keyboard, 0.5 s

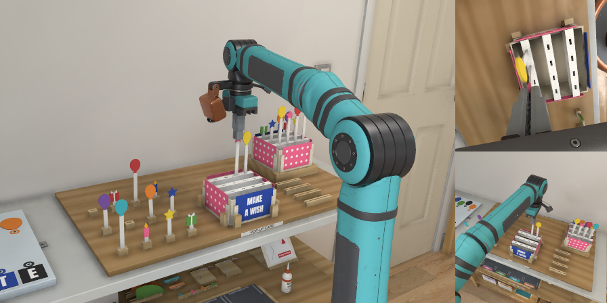R 45 430 1292, 0 100 0, 54 0 -84, 2. Base. Camera 654, 1 35 94, 100 -4 0

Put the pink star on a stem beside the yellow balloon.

> f14 s1 q6 x2
